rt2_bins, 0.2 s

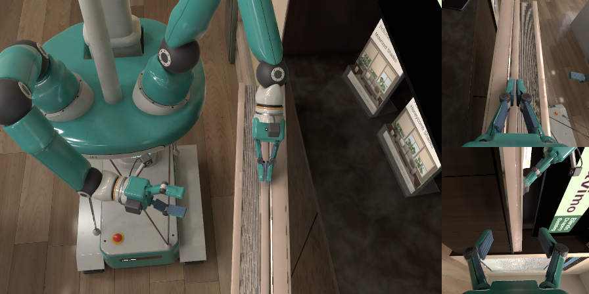R 462 181 957, 33 95 0, 0 0 100, 85. L 427 375 1003, 70 -10 -71, -15 -99 0, 3. Camera 1011 189 2004, -55 8 -83, 10 99 2

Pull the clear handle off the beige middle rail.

0 128 128 128 128 128 128 29 139 101 128 129 128 109 255
